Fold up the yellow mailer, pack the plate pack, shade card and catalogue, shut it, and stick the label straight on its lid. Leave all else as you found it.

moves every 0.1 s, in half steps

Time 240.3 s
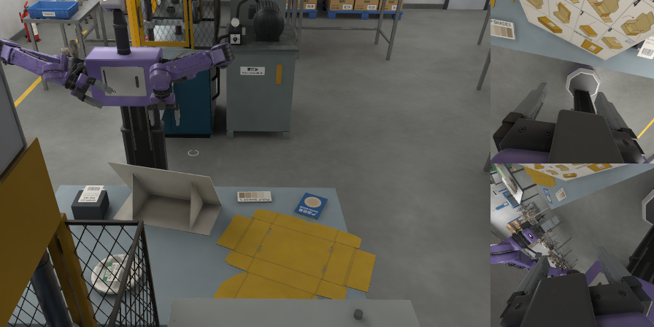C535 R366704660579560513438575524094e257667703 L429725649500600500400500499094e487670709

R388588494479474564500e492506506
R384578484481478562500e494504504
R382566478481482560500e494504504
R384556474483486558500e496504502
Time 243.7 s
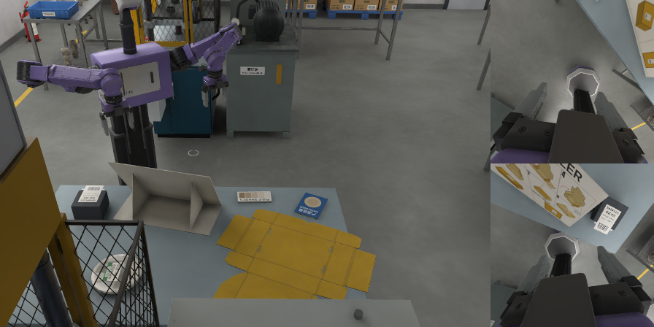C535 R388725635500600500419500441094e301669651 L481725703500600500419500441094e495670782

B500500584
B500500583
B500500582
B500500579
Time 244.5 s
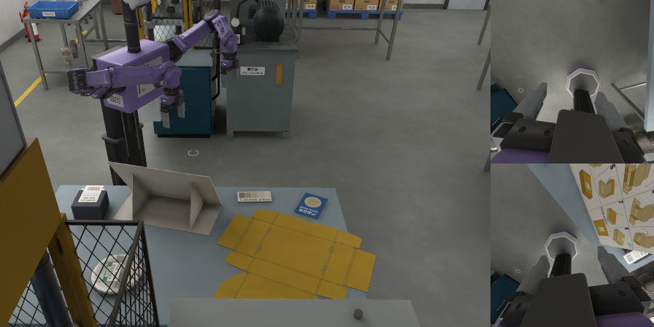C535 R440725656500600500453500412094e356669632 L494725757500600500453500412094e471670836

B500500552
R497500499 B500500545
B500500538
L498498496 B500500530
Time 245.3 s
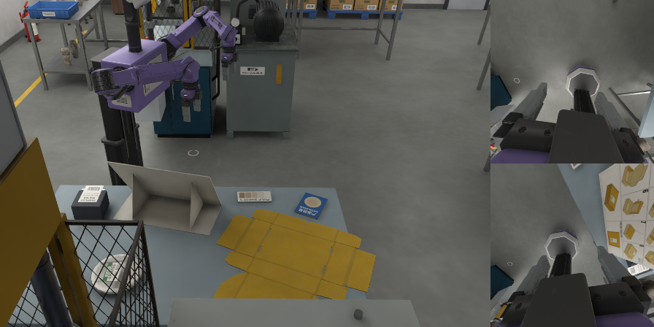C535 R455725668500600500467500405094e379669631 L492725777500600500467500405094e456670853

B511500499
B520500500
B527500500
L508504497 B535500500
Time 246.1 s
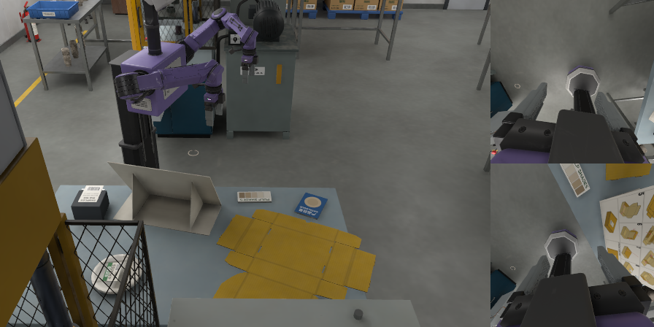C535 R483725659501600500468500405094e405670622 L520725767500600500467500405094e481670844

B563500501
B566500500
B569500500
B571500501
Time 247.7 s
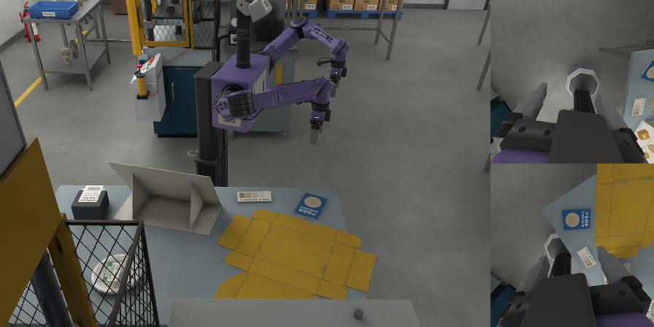C535 R585725624500600500468500405094e508670588 L622725733500600500468500405094e583670809

B526500501
B519500500
B512500500
B504500499
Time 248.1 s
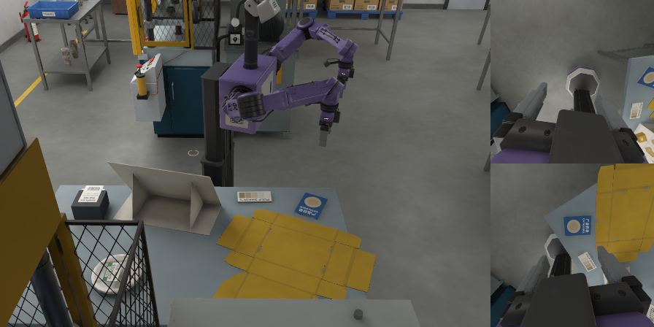C535 R592725622500600500468500405094e516670585 L629725731500600500468500405094e592670807

R496498501 B500500493
B499500482
B500500470
L501500496 B500500459
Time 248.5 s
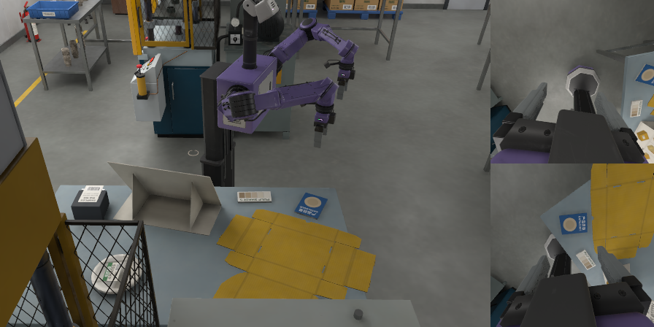C535 R586725618500600500462500407094e511670584 L629725724500600500462500407094e596670803

R500502496 B500500450
L500500496 B500500442
B500500435
R496498500 B500500428
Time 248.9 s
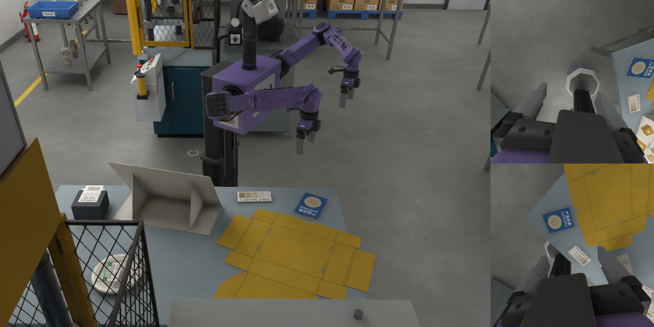C535 R568725605500600500446500416094e489670585 L629725701500600500446500416094e610670786

B500500424
B500500421
L500500497 B500500420
B500500420
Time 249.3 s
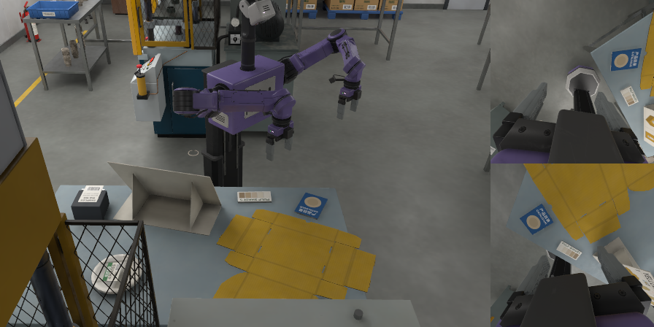C535 R541725593500600500428500430094e460670593 L624725672500600500428500431094e624670760

B500500422
B500500425
B500500431
R500500500 B500500437
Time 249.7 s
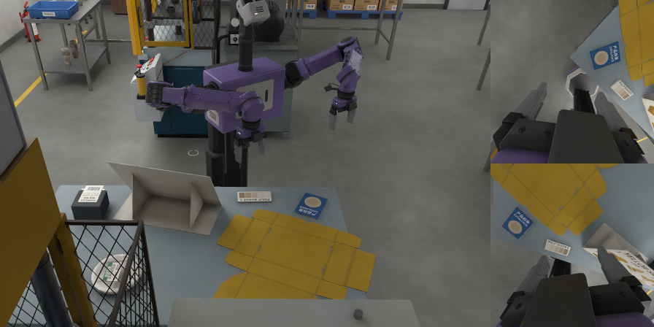C535 R514725588500600500415500447094e435670606 L612725648500600500415500448094e632670732

L501500503 B500500445
R502500501 B500500454
B500500465
B500500475
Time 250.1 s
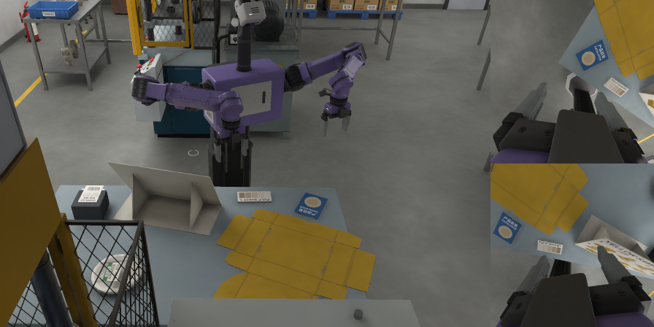C535 R498725588500600500409500459094e420670617 L603725635500600500409500459094e633670714

L504500502 B500500486
R504500500 L505500502
hold
hold
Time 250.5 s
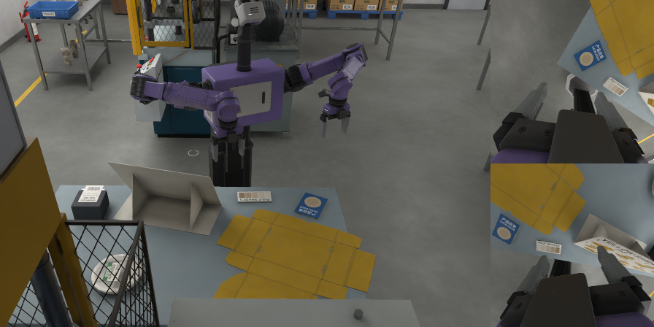C535 R497725588500600500408500460094e418670619 L602725634500600500408500460094e633670712

L499500502
hold
hold
hold
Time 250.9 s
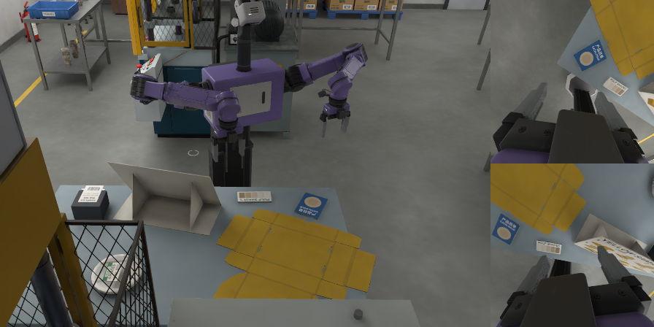C535 R497725588500600500408500460094e419670619 L602725634500600500408500460094e633670712

hold
L489544486500484500500
L473590471500466500500
L464622462500456500500e493514436
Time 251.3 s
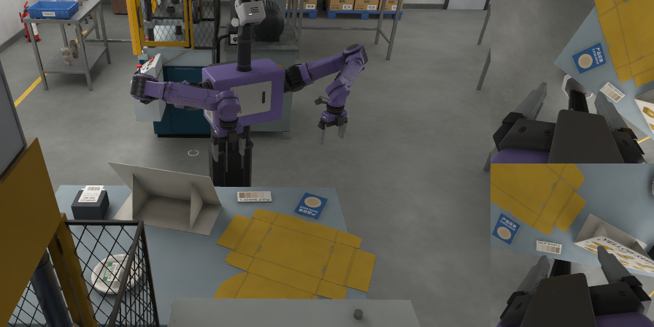C535 R497725588500600500408500460094e419670619 L600735631500600500414500449094e633670708

L461626459500454500500e491518431
L461628459498452499500e487524425
L460628461498452499500e481524420
L462628462498452499500e478530416
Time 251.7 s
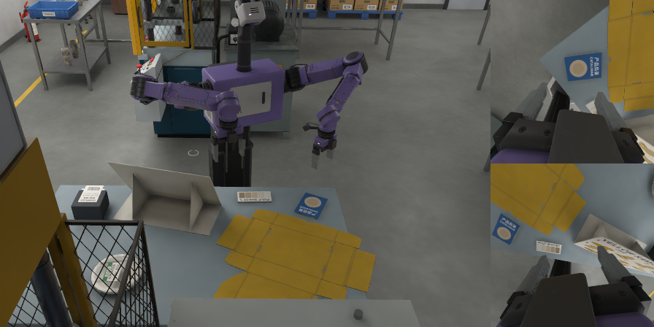C535 R497725588500600500408500460094e419670619 L593758624501600501433501426094e630674694

L462626462497454501500e473536416
L466624463497458501500e473542423
L470620469497464501500e470546428
L480610480498478499500e478550445
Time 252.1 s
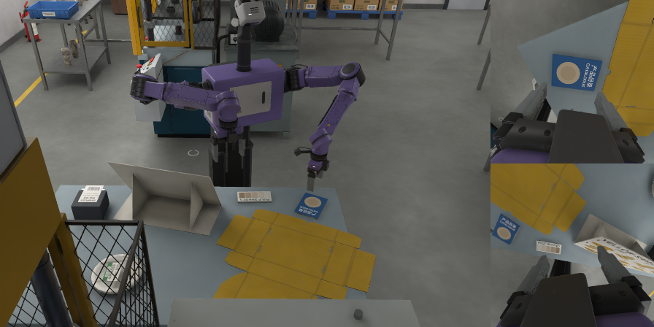C535 R497725588500600500408500460094e419669619 L587780617500600501454501411094e625681680

L491602492
L498596499
L502590501
L502562501
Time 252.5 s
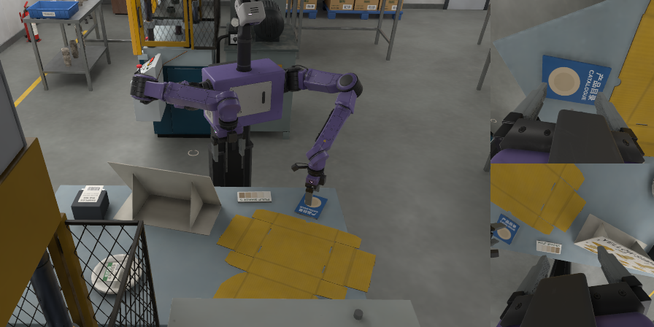C535 R497725588500600500408500460094e419670619 L586797617501600501455501411094e622690672

hold
hold
hold
hold
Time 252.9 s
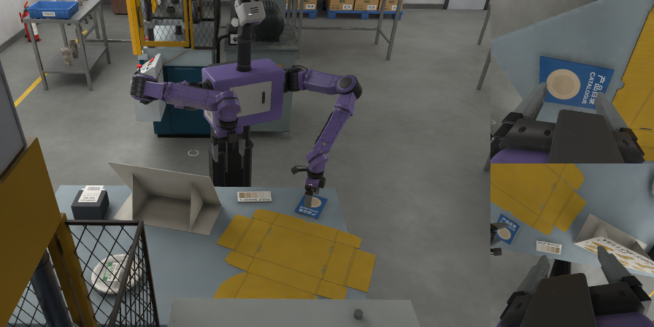C535 R497725588500600500408500460094e419670619 L586799617501600501455501411094e622692671

L500500500
L498512499e501512498
L499532497500498500500e497524492
L499542497e496534489
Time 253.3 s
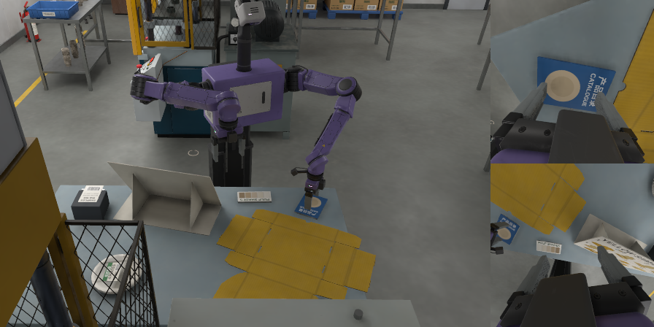C535 R497725588500600500408500460094e419670619 L586803617501600501456501410094e622694671

L500536500e495524491
L498522506500508500500
L492508514499522502500
L487508525500534500500
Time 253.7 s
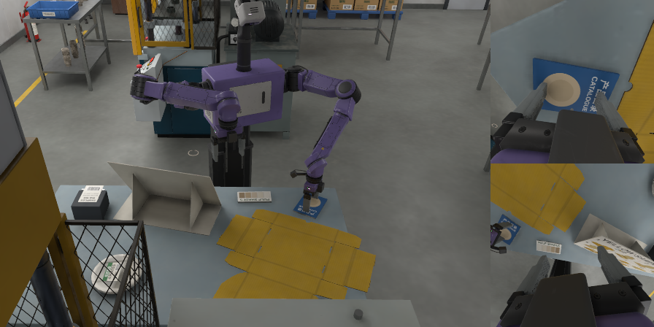C535 R497725588500600500408500460094e419670619 L585805618500600500449500414094e621696670

L487508529500538500500
L487508529500540500500e508504508
L487508529502540501500e508504508
L485508530502540501500e508506508
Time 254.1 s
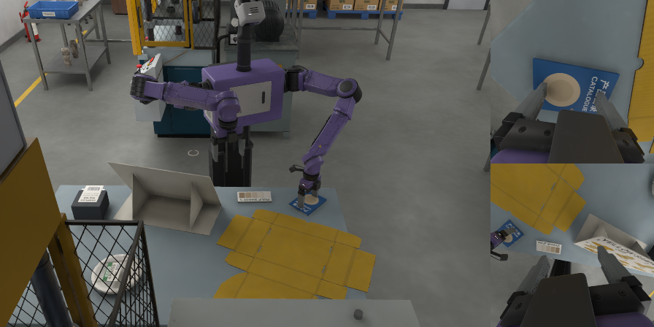C535 R497725588500600500408500460094e419670619 L582805623500600500430500429094e623696672

L485508530500540500500e508504508
L484508532501540498500e508506508
L486508531501540498500
L486508531502540501500
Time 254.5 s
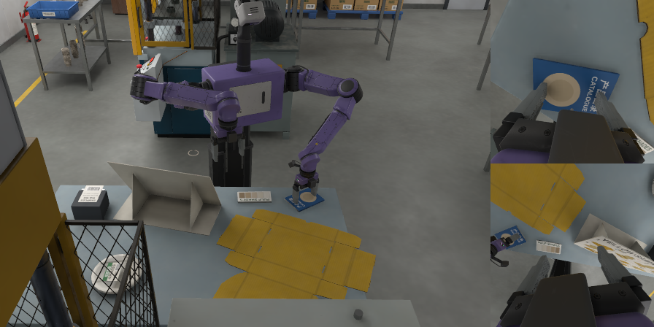C535 R497725588500600500408500460094e419670619 L579805628500600500414500449094e624696673

L487508529502542501500
L490508524503534499500
hold
L499508508500508500500
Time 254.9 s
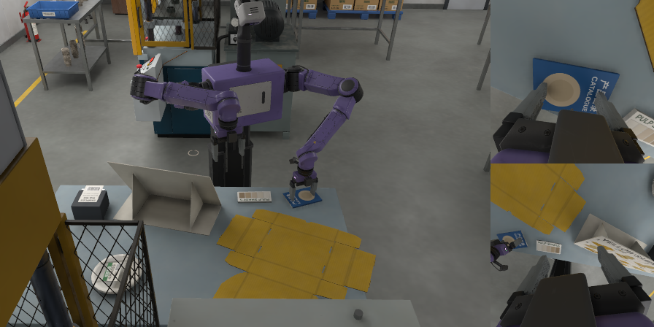C535 R497725588500600500408500460094e419670619 L578805631500600500407500464094e625696674

hold
hold
hold
R526542505500512500500 L500494504
R552586510500526500500 L499480502
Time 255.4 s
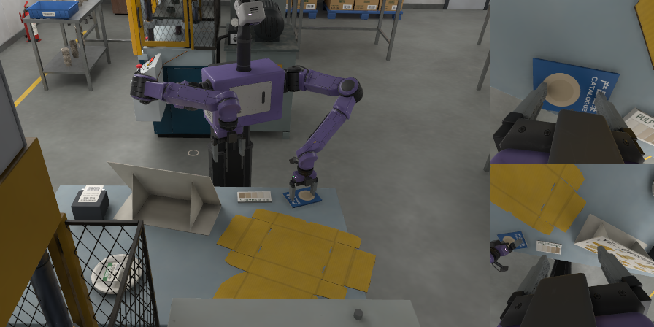C535 R498727588500600500408500462094e419670618 L578805632500600500406500465094e625696674

R571618513500534500500e562508457 L496466485
R572622514500536500460e570514454 L490462467e491484492
R572622514500536500460e578518456 L481462444e479492478
R569622513499534497460e583522460 L472464424501502498460e468498464
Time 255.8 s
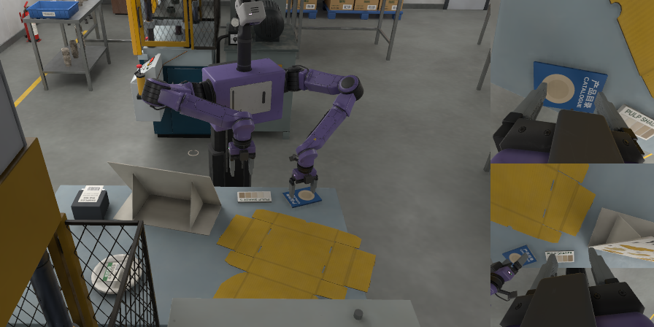C535 R511748591499600500401499483054e432671610 L576799627500600500406500465094e623693673

R559626510499530497460e578532462 L469474412501512498460
R544630508499522497463e568544464 L466488407500522500461
R526636505e556556468 L467498405500530500500
R510640502499506497500e545564472 L465502404500536500460
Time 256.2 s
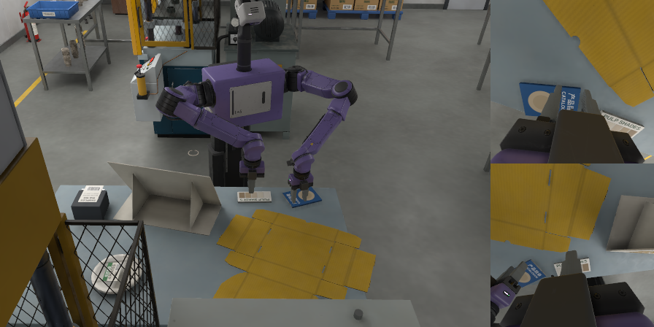C535 R519772592499600500400499498000e446678604 L570796610501600501403501476040e615696664

R502642501e537570475 L465504404500538500500
R498634499e537572479 L467504409499536502500
R500592500e525552487 L479502438497524501500
R500544500 L491502470
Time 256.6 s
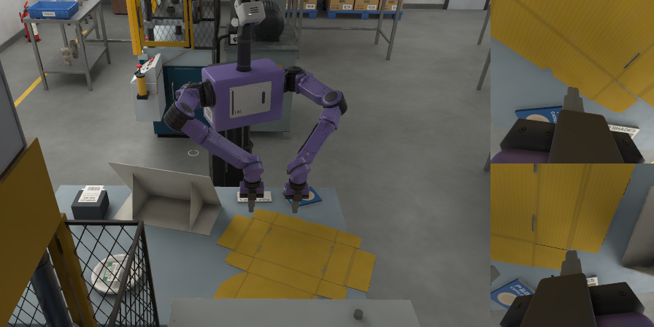C535 R519795592500600500400500499000e452690600 L564797594500600501400500497000e604703657

L501500494498504499500
hold
hold
L500500500 B501500500
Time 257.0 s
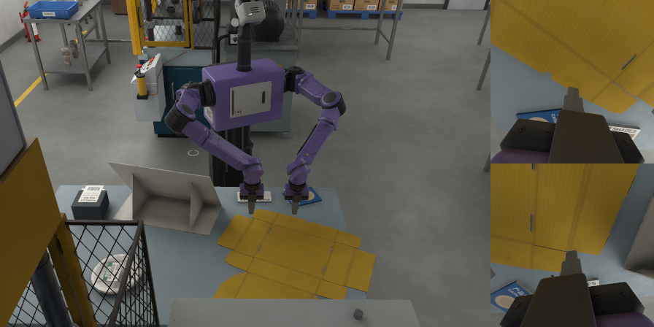C535 R520796593500600500400500499000e453691600 L564796593500600500400500499000e604704656

B508500500
B520500500
B535500499
B547500499
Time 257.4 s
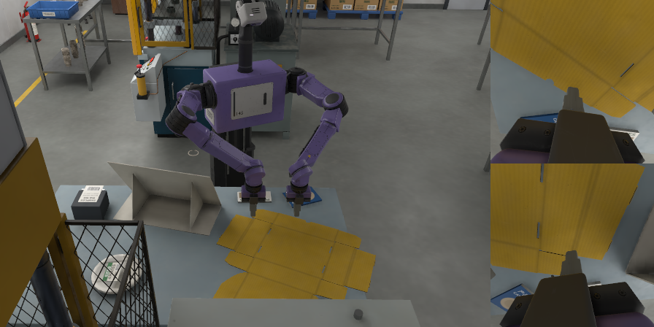C535 R522795586501600499400501499000e456691592 L567796587501600500400501499000e607703649

B556500499
B560500499
B560500499
B556500500
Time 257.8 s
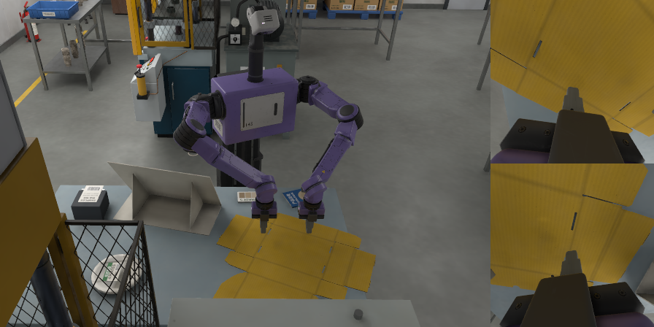C535 R532796562500600500400500499000e465691570 L577797563500600501400500499000e617703626

B548500500
B537500500
B523500499
B510500500
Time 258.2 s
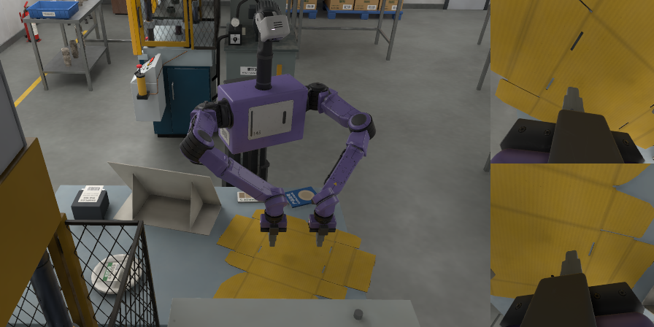C535 R539797546500600500400500499000e472691555 L584797547500600501400500499000e623704611

hold
hold
hold
hold
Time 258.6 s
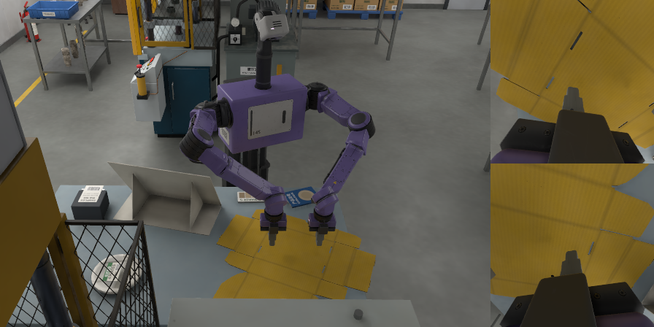C535 R539796547500600499400500499000e472691554 L583796548500600500400500499000e623703611

R502506496 L502506496
R503526497 L503524497
R503546499 L504544500
R503556499 L504554500
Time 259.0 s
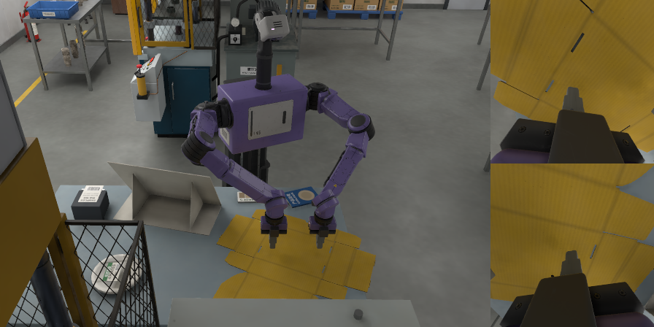C535 R539800547500600500400500499000e474693554 L584800547500600501400500499000e622706610

R504548495500498500500 L503548497500498500500
R505534493500494500500e510526498 L504534502500494500500
R503520493500490500500e501524498 L502520510500490500500
R505508489500482500500e503516499 L503508519500482500500
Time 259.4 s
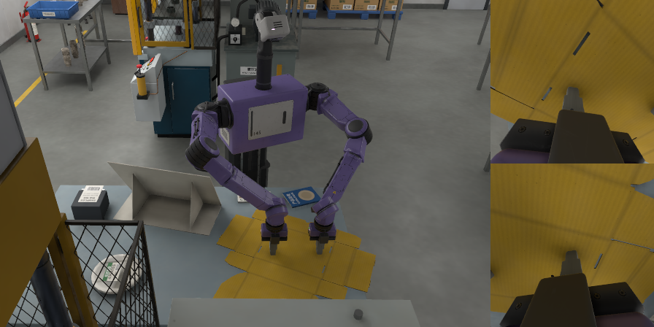C535 R540807546500600500400500496000e476698553 L585807547500600500400500496000e621709610

R507508483500474500500e503516499 L506508527502474501500
R512508477500470500500 L506508531502470501500e518492508
R513508475500470500500 L504508530502470501500e518492508
R514508478500470500500 L503508529503470499500
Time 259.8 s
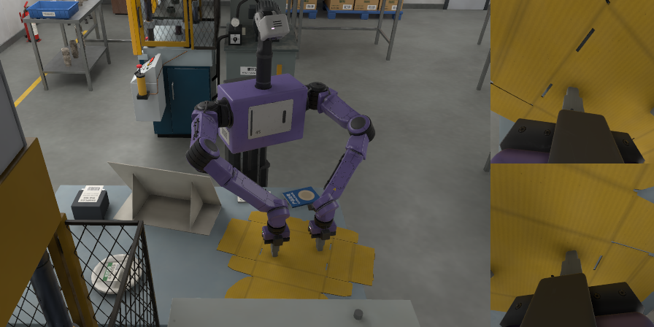C535 R542807543500600500402500479000e477700553 L586807552500600500402500479000e624707611

R513508480500468500500 L500508530503470499500
R516508479500468500500 L499508532502470501500
R516508479500470500500 L497508532502470501500
R518508479500470500500 L497508532502468501500
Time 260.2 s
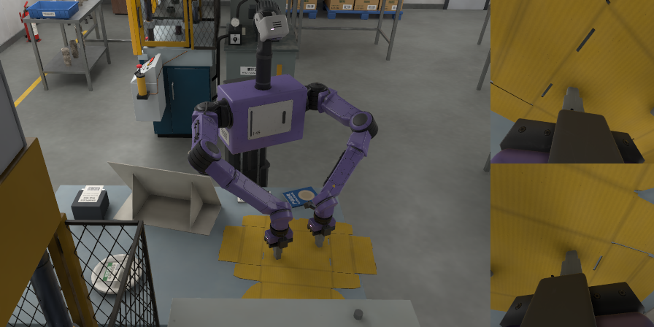C535 R544807540500600500408500461000e478702553 L586807557500600500408500461000e626704612

R519506480500470500500 L495508531503468499500e508488506
R519506480500470500500 L494508530503470499500
R521506483500470500500 L494508530502470501500
R522508485498468499500e513522501 L492508529502470501500
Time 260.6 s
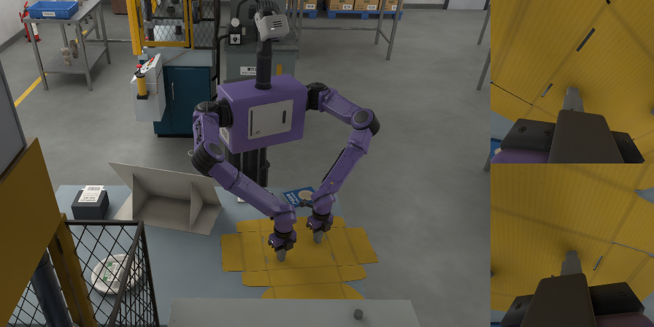C535 R547807537500600501417500444000e481704553 L585807562500600500417500444000e627701613

R523508486498468499500 L491506531502470501500
R523506486500468500500 L490506528502470501500
R523508486500472500500 L489506526502470501500
R516508489500480500500 L492506518
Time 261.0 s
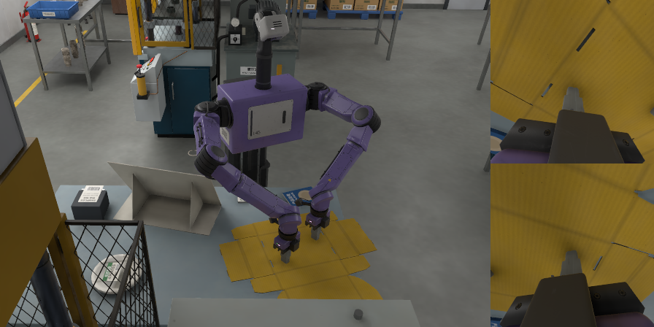C535 R551807535500600500430500429000e484707554 L583807567500600500430500429000e627698613

L495506511503490499500
hold
hold
hold
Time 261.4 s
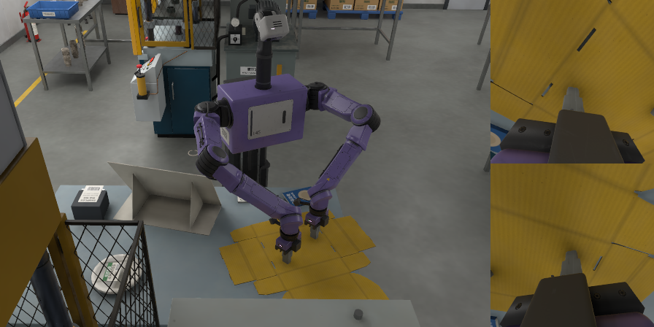C535 R552807535500600500433500426000e484707554 L583807568501600500433501426000e627697613

R505506493500496500500 L498506506502496501500
R508506492500490500500 L494506508502492501500
R510508491500488500500 L492506509502488501500
R510504491500488500500 L492504509502488501500e500500500
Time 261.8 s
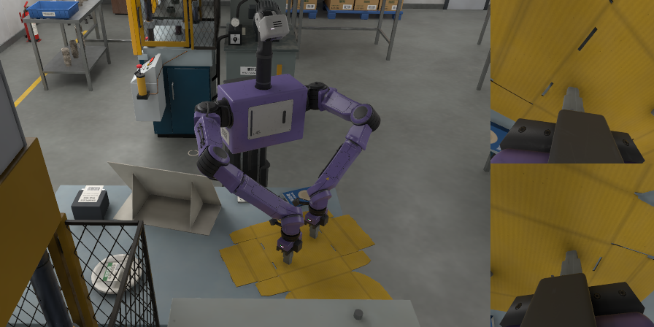C535 R553807534500600500437500422000e485707554 L582807569500600500437501422000e626696613

R509486495500492500500 L498484506e507492505
R501466492500498500500 L512464498502500501500e518480514
R476456470498512499500 L547456477500514500500e530484522
R447460447500528500500 L583462464500528500500e545494532
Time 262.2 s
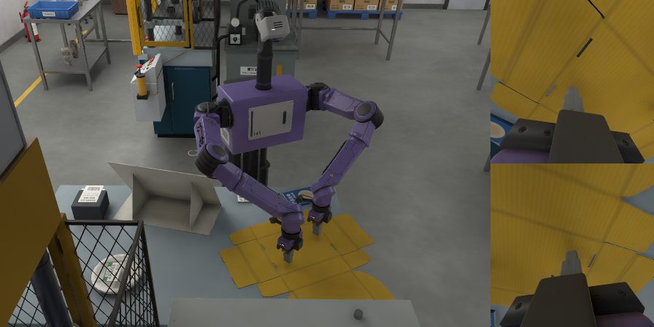C535 R552801530500600500436500423000e484705554 L587801567500600501435501424000e629694615

R428470430500538500500 L605472454500536500500e547510533
R422474423500542500500 L614476449500538500500e543518532
R423476421500542500500 L614478447500538500500e536518528
R425474422500542500500 L614476449500538500500e529522523
